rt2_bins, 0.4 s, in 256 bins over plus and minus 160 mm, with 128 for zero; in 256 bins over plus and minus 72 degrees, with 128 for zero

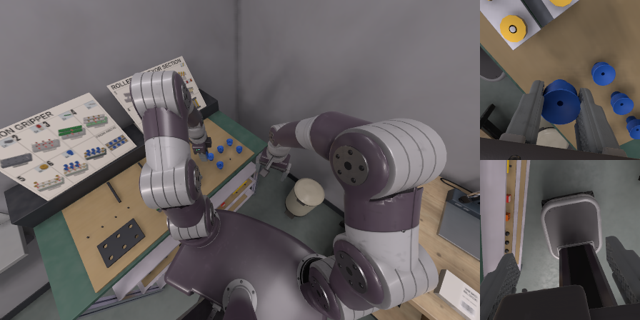R 348 36 1062, 0 0 -100, 0 -100 0, 94. L 351 354 1007, 0 -1 -100, 92 39 0, 35. Base. Camera 7 29 1632, 51 21 -83, 38 -92 0

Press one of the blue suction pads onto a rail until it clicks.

0 128 128 128 128 128 128 0 68 169 144 128 128 128 255 128 128 128
